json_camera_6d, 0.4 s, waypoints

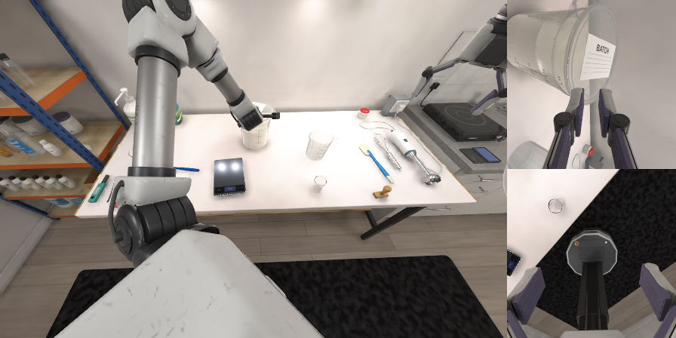R 418 -146 376, 0 62 79, 73 54 -42, 96. L 0 -243 758, 5 -35 94, 2 -94 -35, 16. Camera 737, 0 -61 -79
{"right": {"position": [0.418, -0.146, 0.376], "rotation": [0.681, -0.577, 0.451, 0.732, 0.536, -0.420], "gripper": 0.096}, "left": {"position": [0.000, -0.243, 0.758], "rotation": [-0.998, -0.040, 0.038, 0.024, -0.937, -0.348], "gripper": 0.016}}

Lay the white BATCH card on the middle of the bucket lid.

{"right": {"position": [0.418, -0.145, 0.376], "rotation": [0.681, -0.577, 0.450, 0.732, 0.537, -0.420], "gripper": 0.096}, "left": {"position": [-0.001, -0.241, 0.730], "rotation": [-0.999, -0.039, 0.035, 0.025, -0.937, -0.348], "gripper": 0.016}}
